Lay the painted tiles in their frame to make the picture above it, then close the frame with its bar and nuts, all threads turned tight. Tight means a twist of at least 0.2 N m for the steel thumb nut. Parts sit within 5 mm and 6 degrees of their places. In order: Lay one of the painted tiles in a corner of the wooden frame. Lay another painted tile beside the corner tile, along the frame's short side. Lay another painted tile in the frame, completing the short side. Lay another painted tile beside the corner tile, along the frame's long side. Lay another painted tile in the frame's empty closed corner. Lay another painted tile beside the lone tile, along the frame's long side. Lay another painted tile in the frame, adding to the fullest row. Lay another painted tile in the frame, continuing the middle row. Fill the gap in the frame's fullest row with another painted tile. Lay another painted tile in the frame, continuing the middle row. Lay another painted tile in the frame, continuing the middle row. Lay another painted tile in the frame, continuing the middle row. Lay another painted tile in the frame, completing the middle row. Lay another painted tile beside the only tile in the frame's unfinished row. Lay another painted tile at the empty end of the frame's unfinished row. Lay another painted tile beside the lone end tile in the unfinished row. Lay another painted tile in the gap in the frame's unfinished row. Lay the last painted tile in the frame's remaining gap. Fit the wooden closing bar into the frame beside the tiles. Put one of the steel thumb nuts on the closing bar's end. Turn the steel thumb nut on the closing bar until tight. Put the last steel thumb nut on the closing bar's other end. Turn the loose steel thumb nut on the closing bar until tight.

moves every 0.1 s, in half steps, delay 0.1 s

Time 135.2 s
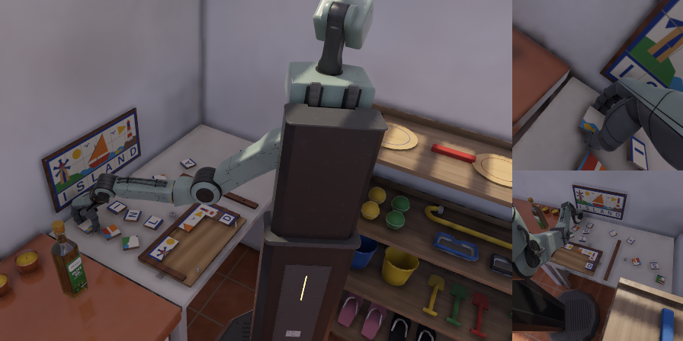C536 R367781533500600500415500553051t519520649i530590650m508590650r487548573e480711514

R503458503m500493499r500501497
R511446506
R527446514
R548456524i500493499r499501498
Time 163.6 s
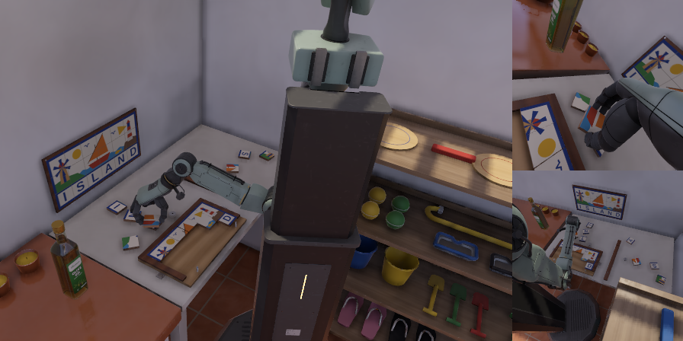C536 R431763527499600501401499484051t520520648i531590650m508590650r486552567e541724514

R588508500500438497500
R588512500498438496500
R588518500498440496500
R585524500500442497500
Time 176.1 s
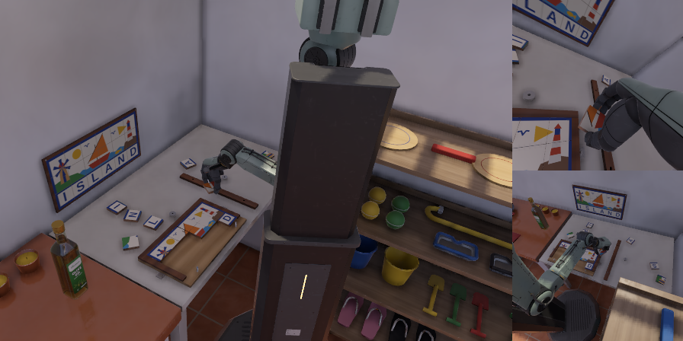C536 R479758574500600500452500588051t520521648i530591650m508591649r486552567e567694501

R481508432497532500500
R481508432498534499500
R477508430500534500500
R477508424497536500500
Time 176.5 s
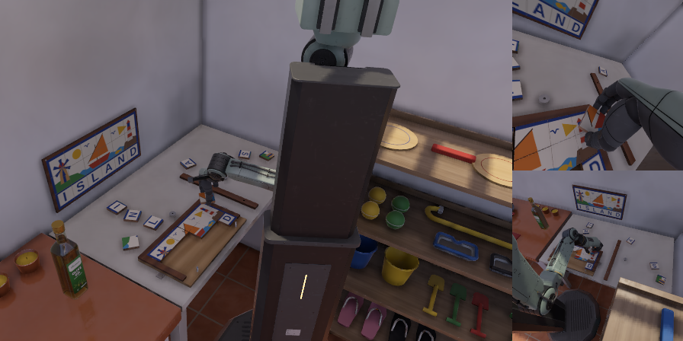C536 R475760559500600501475499597051t520521648i530591650m508591649r486552567e569694505

R479510421497538500500
R476514413497542497500
R472518402497548497500
R468524397496550499500
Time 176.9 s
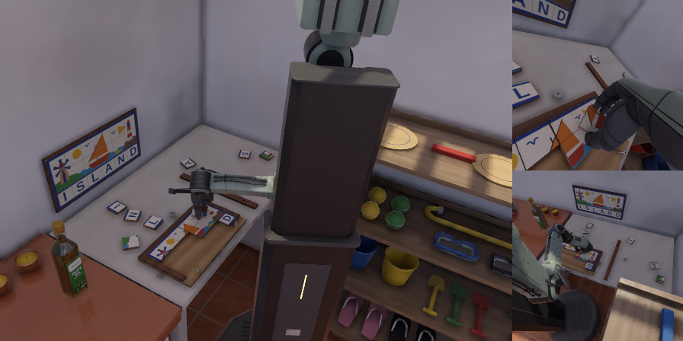C536 R470763541500600501506499600051t520521648i530591650m508591649r486552567e560695510

R470532395496550499500
R474532409496542499500
R480528429496534499500
R490522456496522499500
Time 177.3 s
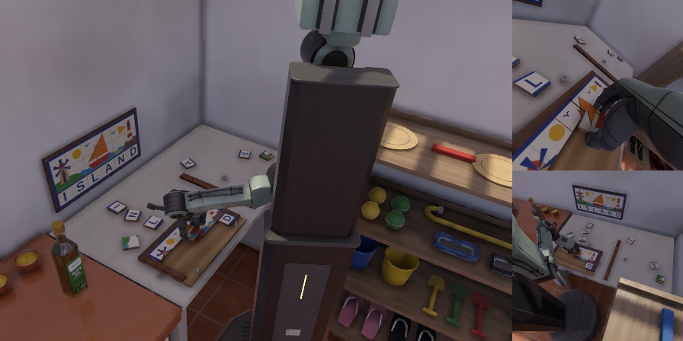C536 R464769520499600502539499592051t520521648i530591650m508591649r486552567e540694506

R495514478496512499500
R496508492
hold
R500500500497500497500
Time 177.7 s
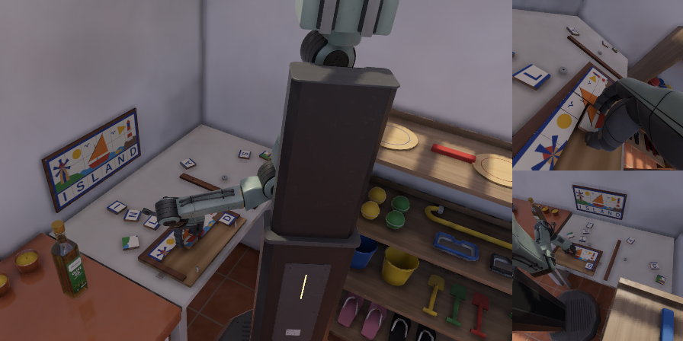C536 R463772515499600500547500588051t520521648i530591650m508591649r486552567e533692504

hold
hold
R500512500t499512498i500493499m499493499
R497524500
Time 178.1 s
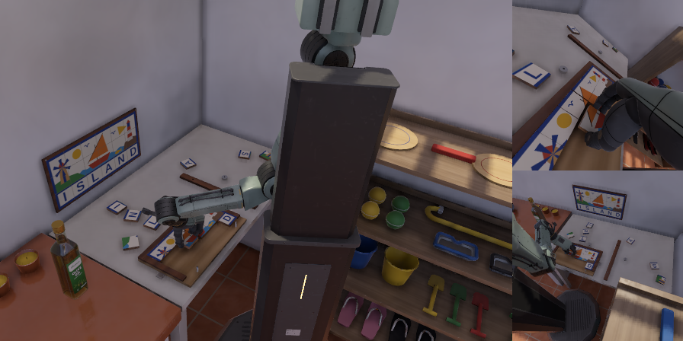C536 R463773515500600499547500589051t520521648i530591650m508591649r486552567e533692504

R497524500
R497518500t500510499i500495500m500495499
R496512502t501503500i500499500m500498500
R497506503t501500500i500501500m500501500
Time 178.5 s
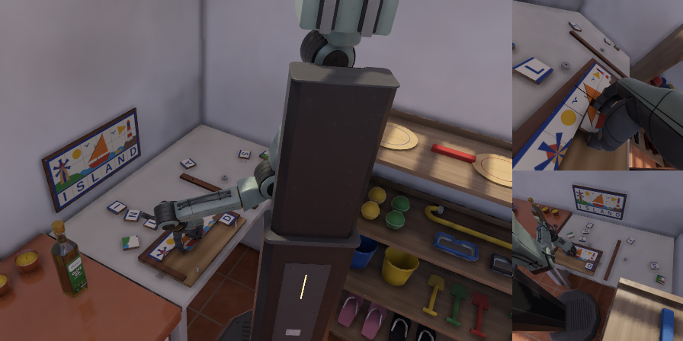C536 R462778515501600499547500589052t519520648i531591650m508591650r486552567e530691504

Rt501500500
R500498500503500500500t500500499i500502500m500502500
R498494499512500495500t500499500i500502500
R498488496520498488500t500497500i500504500m500503500
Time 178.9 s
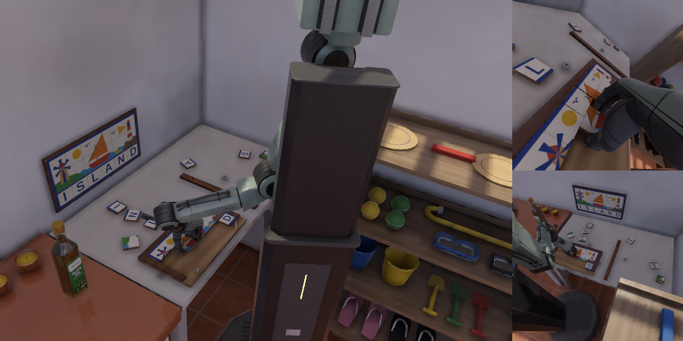C536 R462778515501600502547498588055t519519648i531593650m508593650r486552567e530691504

R500488497521498487500t500497500m500503500
R503492505519500490500t500498500m500503500r500498505
R507496516514500493500r500497508
R512498523
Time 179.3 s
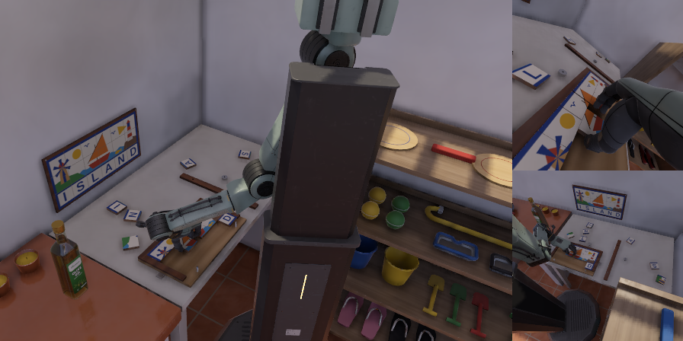C536 R462775516510598517545481587061t519515648i531596650m508596650r486550570e522689500

R512500520r500499505
R510500516
R507500511
R502500507
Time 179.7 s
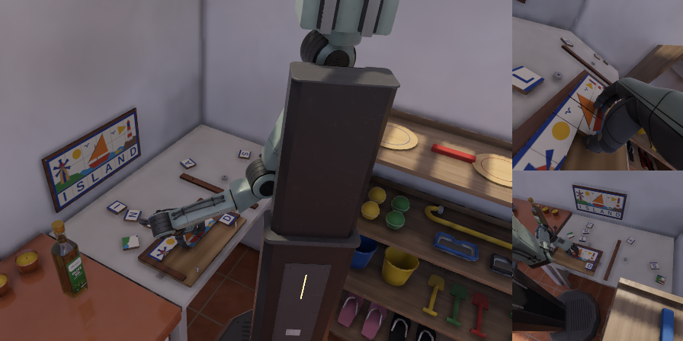C536 R465775521510598518545480587062t519515648i531596650m508596650r486548576e524689501

hold
R502500501
hold
hold
Rt501501501
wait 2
R498500496t500502500
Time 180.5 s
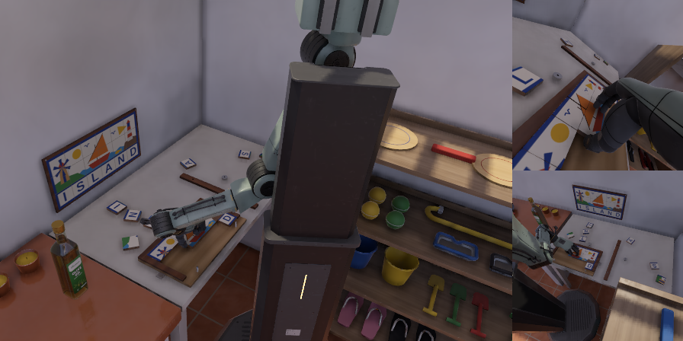C536 R465775521510598518545479587062t520515649i531596650m508596650r486548576e525690502

R496498492t500500499i500503500m500502500r500500501
R495492493t500499500m500503500r500500502
R497484497t500497500r500500503
R496474499497500503500
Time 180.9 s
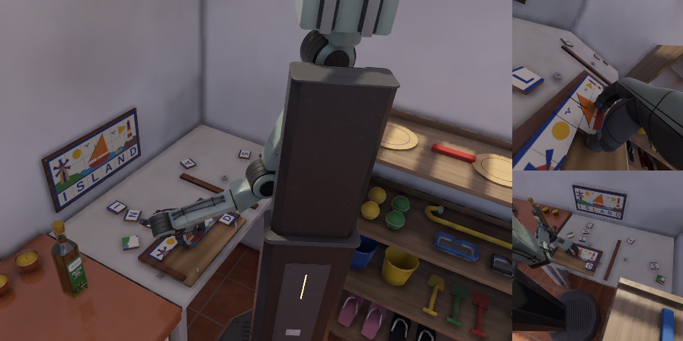C536 R464775520510598518545479587064t520515649i531598650m508598650r486548577e524689501

R492464501495496503500
R479456501489488504500
R459452500484482507500
R437454498484472507500
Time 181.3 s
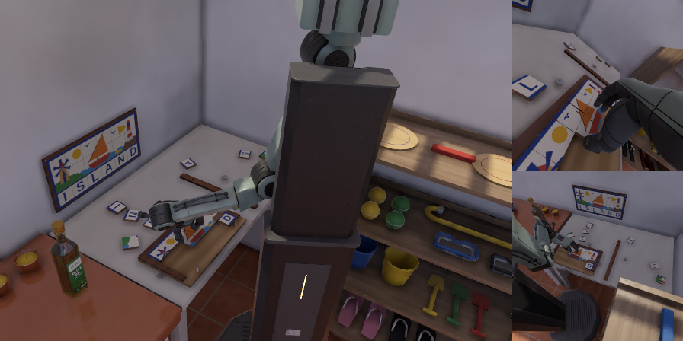C536 R461767520507599513541485590067t520513649i531599650m508599650r486548579e528691503

R420458497485464506500
R409458495488460505500
R406458495492460504500
R404458494496458502500
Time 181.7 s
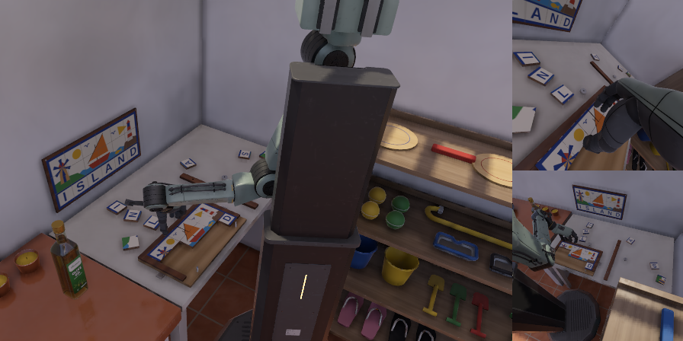C536 R445757519501600502518498598067t520513649i531599650m508599650r486548579e526690503

R405460492499458502500
R407460494499460502500
R413462493500462500500
R430470494502468501500
